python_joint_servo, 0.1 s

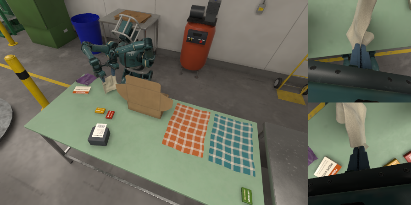R joints 120 13 -107 69 -51 95 72, 485 -40 985, -14 5 -99, 32 95 1, 2. L joints 145 12 -115 108 129 -64 59, 374 -10 982, 22 -7 -97, -33 -94 -1, 2. Torso joints 246. Base. Camera 1314 737 1857, -64 -23 -74, -36 93 2
right.servo_j([2.091, 0.224, -1.861, 1.207, -0.896, 1.652, 1.255])
right.gripper.move(0.002)
left.servo_j([2.535, 0.215, -2.016, 1.879, 2.249, -1.111, 1.029])
left.gripper.move(0.002)
torso.move(0.246)
base.move(0.000, 0.000, 0.000)

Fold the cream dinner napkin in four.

right.servo_j([2.107, 0.262, -1.878, 1.236, -0.873, 1.624, 1.403])
right.gripper.move(0.000)
left.servo_j([2.480, 0.285, -1.989, 1.873, 2.220, -1.140, 0.845])
left.gripper.move(0.000)
